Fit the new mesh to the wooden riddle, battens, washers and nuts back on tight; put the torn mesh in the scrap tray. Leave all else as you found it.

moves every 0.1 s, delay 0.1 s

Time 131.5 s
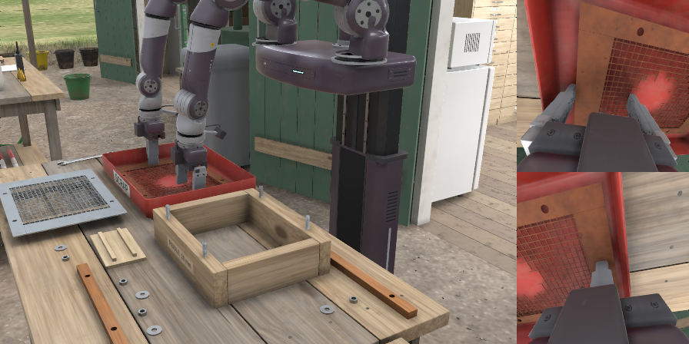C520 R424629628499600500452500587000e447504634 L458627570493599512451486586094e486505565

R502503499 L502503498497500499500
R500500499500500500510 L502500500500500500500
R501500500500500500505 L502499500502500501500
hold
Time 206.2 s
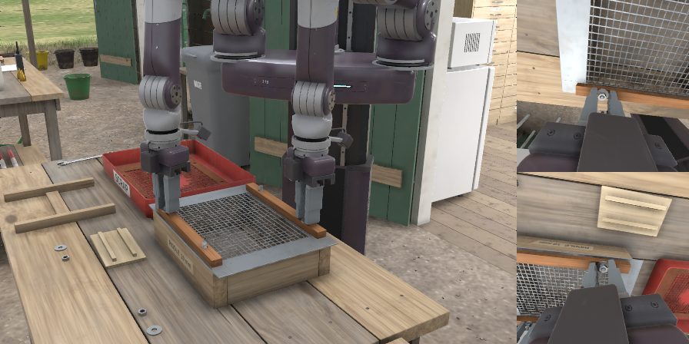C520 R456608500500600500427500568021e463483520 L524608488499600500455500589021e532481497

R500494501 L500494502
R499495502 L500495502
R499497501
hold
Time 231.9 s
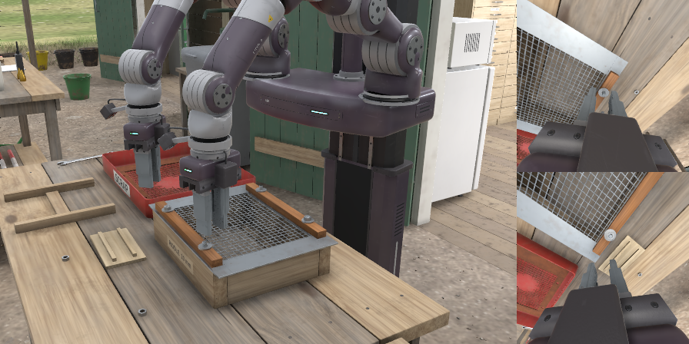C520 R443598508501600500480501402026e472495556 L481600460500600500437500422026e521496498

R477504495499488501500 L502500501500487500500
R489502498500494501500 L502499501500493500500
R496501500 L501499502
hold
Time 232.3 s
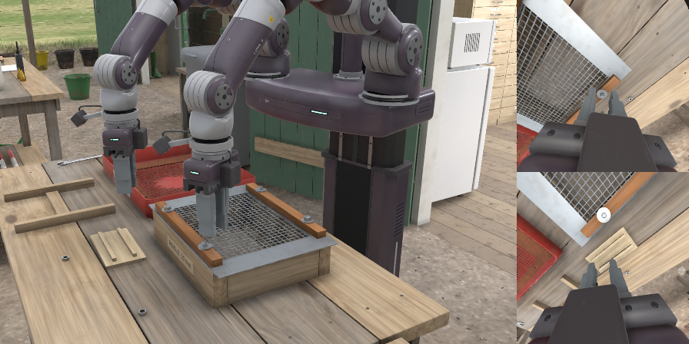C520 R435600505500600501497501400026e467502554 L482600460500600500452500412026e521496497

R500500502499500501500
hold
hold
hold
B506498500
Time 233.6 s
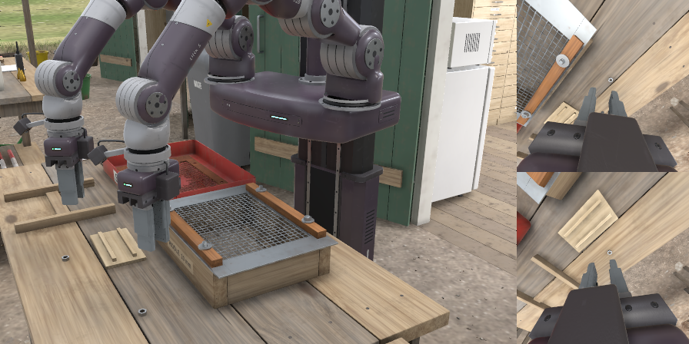C520 R410601492500600500497500400026e443502541 L457600447500600500451500413026e497497484

hold
hold
hold
hold
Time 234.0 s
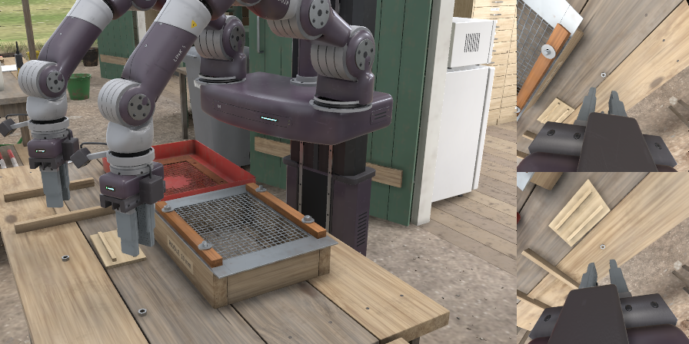C520 R406600489500600500497500400026e438503538 L453600444500600500452500412026e492498481

hold
hold
R499506500 L499506500
R499513500 L499513500
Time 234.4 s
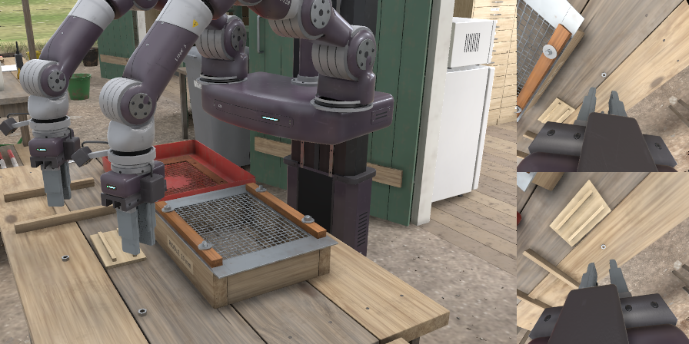C520 R406600490499600500497500400026e437504538 L453600444500600500452500412026e492498481

R498525500 L498524500
R497533499 L497533499
R497539499 L498538499
R498537499 L498537499
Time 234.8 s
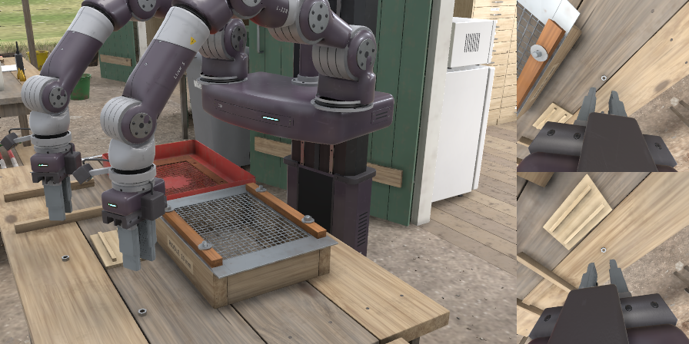C520 R406609489500600500497500400026e436510536 L453609444500600500452500412026e490504479

R498529500 L498529500
R499518500 L499518500
R499508500 L499508500
L499502500
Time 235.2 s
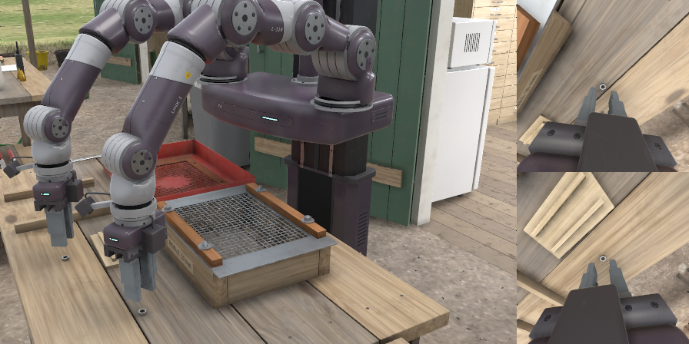C520 R406621489500600500497500400026e435519534 L453621444500600500452500412026e487514477

hold
R499500501
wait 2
R499500500 L499500500
R498500499 L498501499
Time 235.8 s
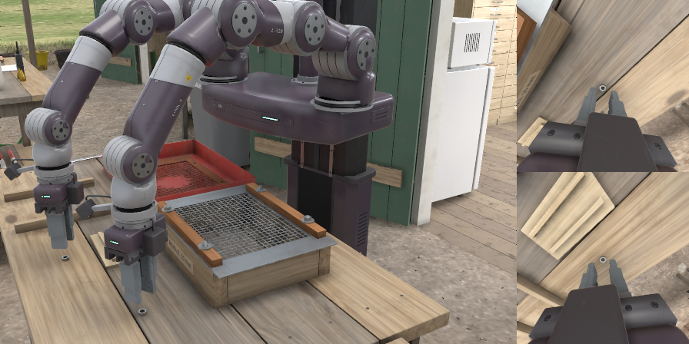C520 R406622489499600500497500400026e435520534 L453622444500600500452500412026e487514477

hold
hold
hold
R499504501 L499503501
R500508501 L499507501
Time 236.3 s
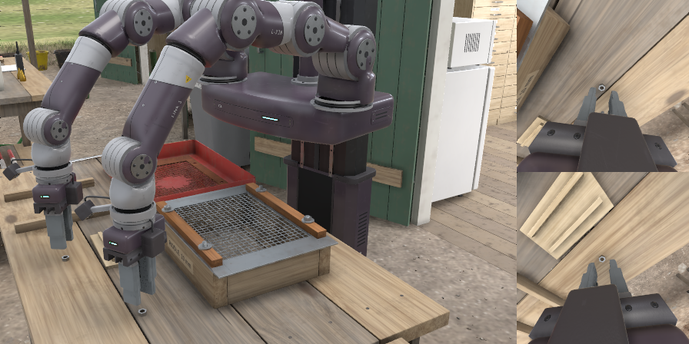C520 R405622489499600500497500400026e435520534 L452622443500600500452500412026e487515477

R500514501 L500512501
R500518501 L500516501
R499517501500501500500 L500516501
R499513501 L500513502
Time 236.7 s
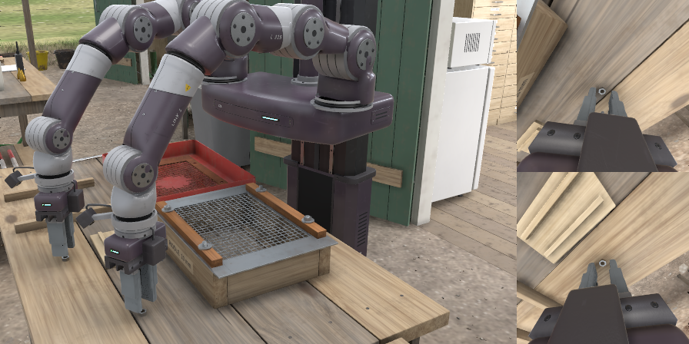C520 R406627489500600500497500400026e434524533 L453627443500600500452500412026e487518476

R499508500 L499507501
R500505500 L499504501
hold
hold
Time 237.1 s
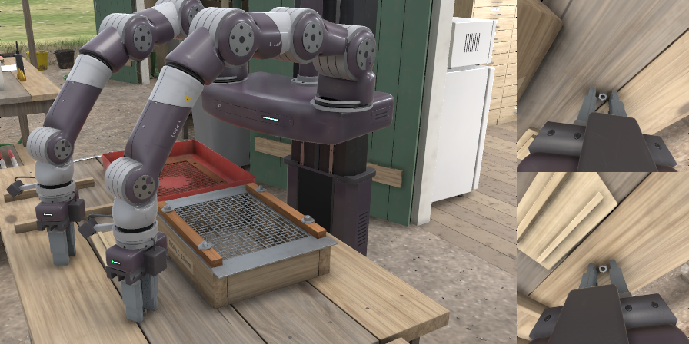C520 R406631489499600500496500400026e434527533 L453630444500600500452500412026e486521476

R499502501500500499474 L499500500500500500474
hold
hold
hold
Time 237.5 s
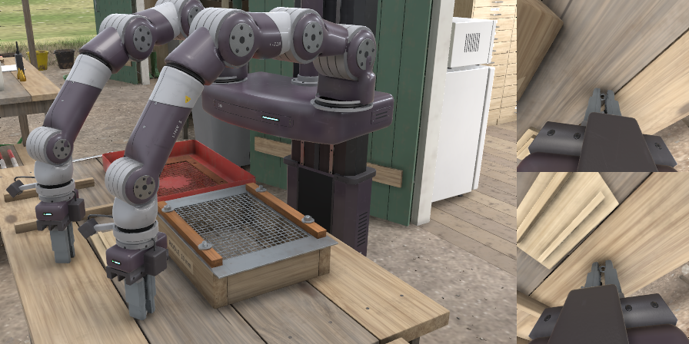C520 R406631489500600500496500400012e434528533 L453630444500600500452500413012e486521476

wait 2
R500495500500499500500
R500487500500497500500
R500474500500495500500
R503464502500493500500 L499499501500498500500
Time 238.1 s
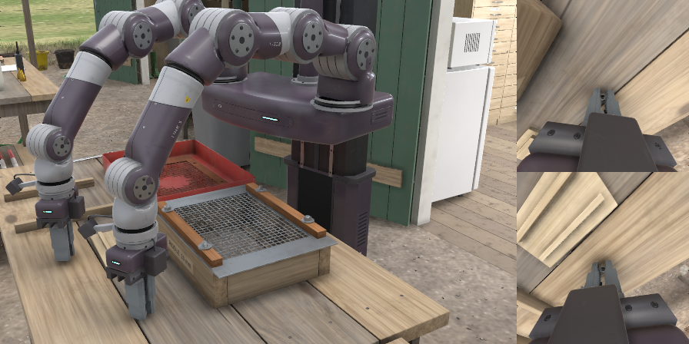C520 R406627489500600500499500400012e434523533 L453630444500600500452500412012e486521476

R511460506500488500500 L499495501500495500500
R521463510500484500500 L499490502500491500500
R534470514501479500500 L499484503500486500500
R545479517501476499500 L499481504500483500500
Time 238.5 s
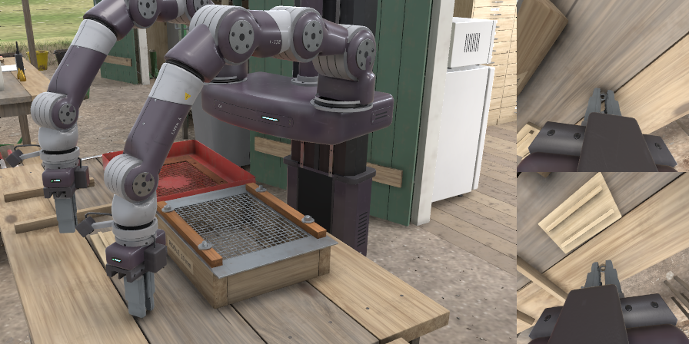C520 R412611491499600499518499402012e440505537 L452628444500600500460500408012e487518476

R551485519501474499500 L498478504500480500500
R554487521501473499500 L498476504501478500500
R554488522501472499500 L498476504501478500500
R554489521501472499500 L498477504500478500500
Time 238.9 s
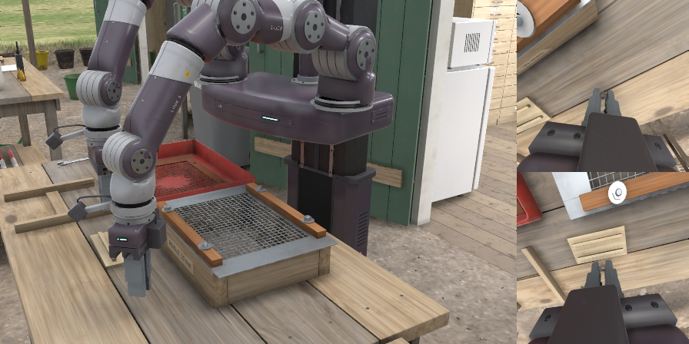C520 R430605498499600499548500412012e449495540 L452619445500600500485500401012e487512478

R555489521501472499500 L498476504500478499500
R555489522501472499500 L498476505500478499500
R554489521500473499500 L498476504500479500500
R551492520500474499500 L498478504501480500500
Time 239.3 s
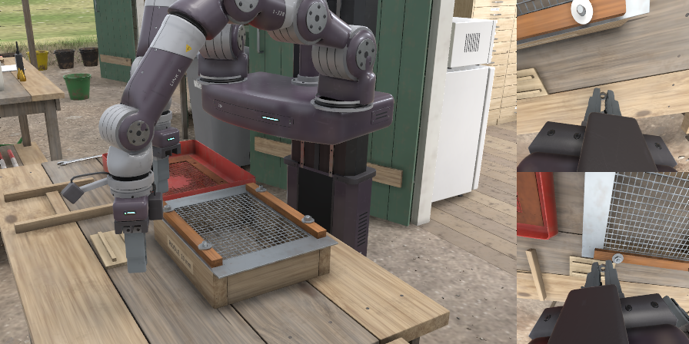C520 R453600507499600500579501438012e463485545 L452609447500600500517500402012e489504481

R543497517501478499500 L497482503501483500500
R533503513501483499500 L498487502500487500500
R519507508500489499500 L498492501500492500500
R510508504500494499500 L498496501500495499500
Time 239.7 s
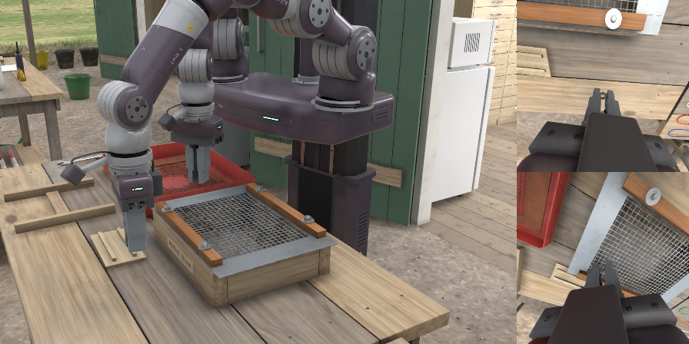C520 R471599514499600500594501465012e473480549 L451601448500600500541500409012e490498483

hold
R500502500 L498500500500500500500
hold
hold
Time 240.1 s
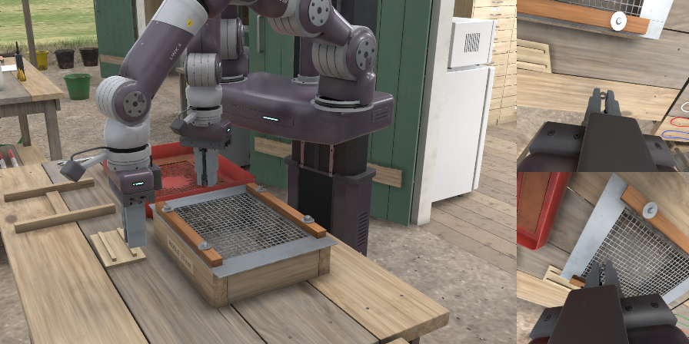C520 R474601515500600500595500470012e475481548 L451600448500600500545500411012e490498483

B499500500
B492503500
B478507500
B463512501
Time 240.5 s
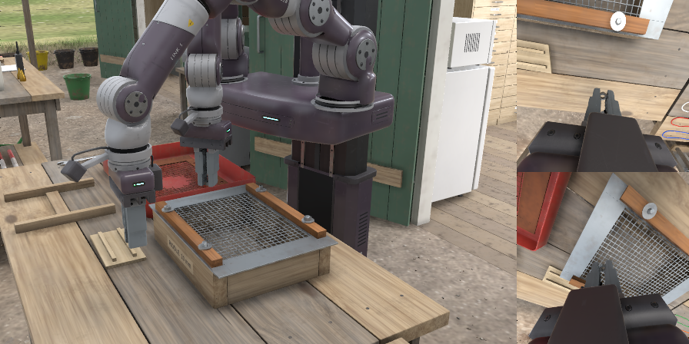C520 R475601515500600500595500470012e476481548 L452600449500600500545500411012e491498484

B452515502
B448516501
B450515501
B458512501
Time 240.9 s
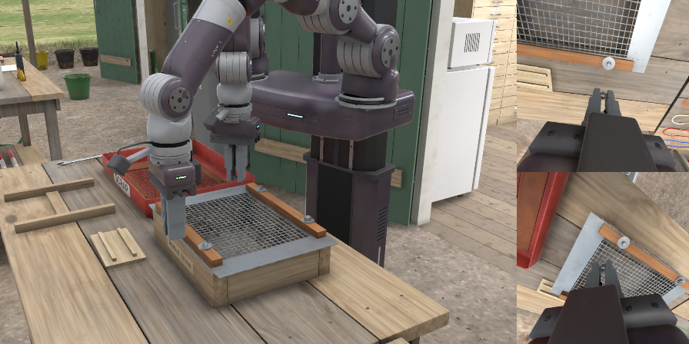C520 R495601525500600500596500471012e498481560 L472600458500600500545500411012e514496495

B471508501
B488503501
hold
hold
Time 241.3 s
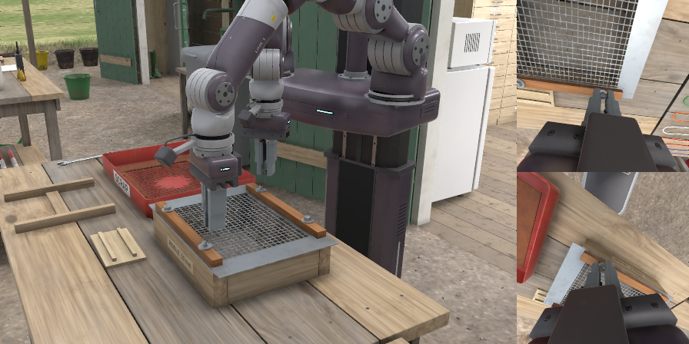C520 R504601531500600500596500471012e504481564 L481600464500600500545500411012e520497499

hold
hold
hold
hold
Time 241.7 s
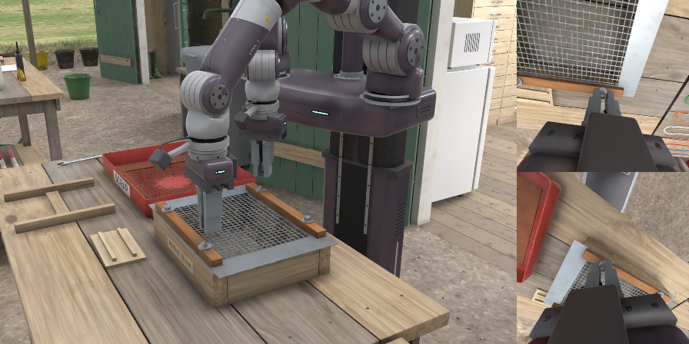C520 R503601530500600500596500471012e505481564 L481600463500600500545500411012e520496499

hold
hold
hold
hold
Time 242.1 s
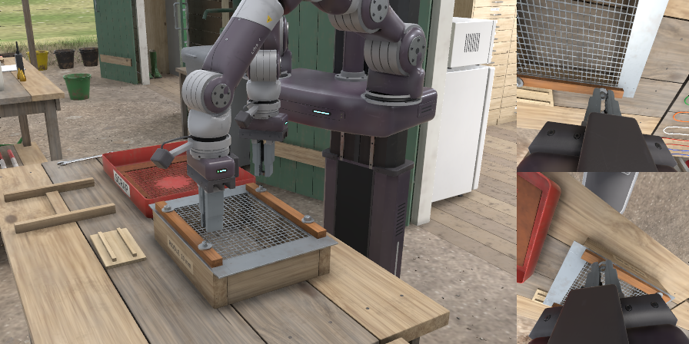C520 R503601530500600500596500471012e505481564 L481600463500600500545500411012e520497499

R499503499 L498503500
R498506495 L495507499
R496509493 L493511498
R496511493 L493512497
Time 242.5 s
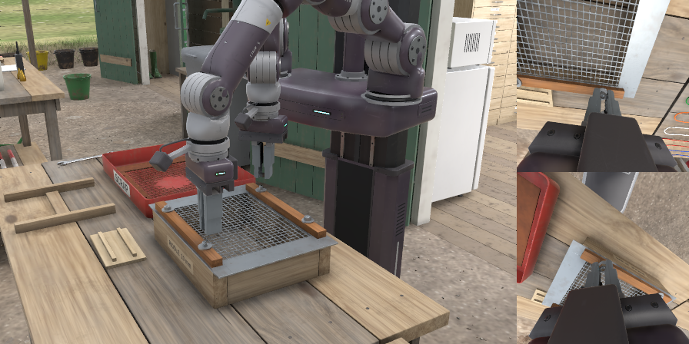C520 R503603528500600500596500471012e504483561 L480602462500600500545500411012e519500498

R497510496 L495510499
R499508499 L498507501
R500505502 L500504502
R501503502 L501503502
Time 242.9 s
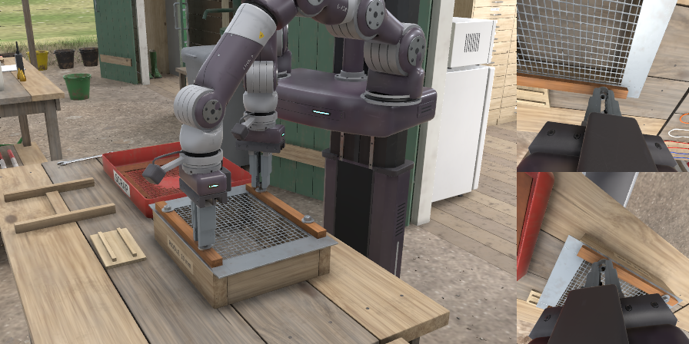C520 R502606526500600500596500471012e504486559 L478606461500600500545500411012e518503497

hold
R500501502500504500500 L501501502500504500500
R500501502500525500500 L501501502500525500500
R500501502500547499500 L501501502500547500500
